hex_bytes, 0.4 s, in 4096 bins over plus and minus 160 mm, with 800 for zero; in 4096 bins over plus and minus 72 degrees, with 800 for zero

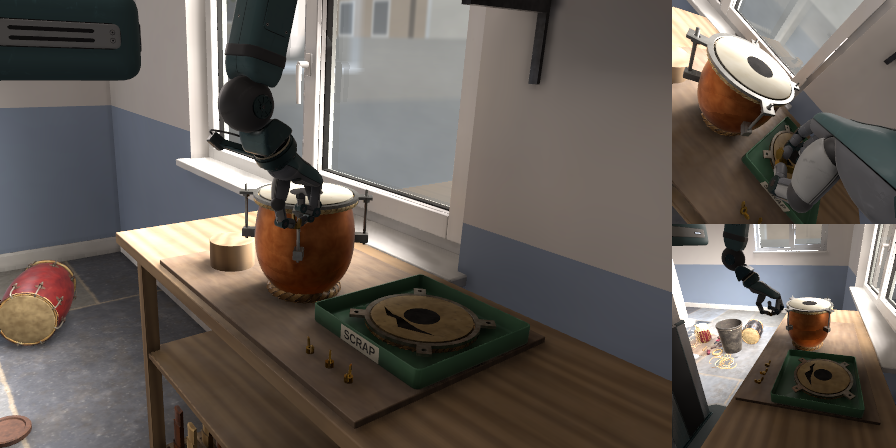R -51 285 886, 0 100 0, 70 0 72, 2, tips 18 34 106, 19 57 108, 7 45 63. Camera 1274, 1 30 96, 100 -4 0

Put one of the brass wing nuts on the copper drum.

A95A90629803805744FFF800800800800800800800800800
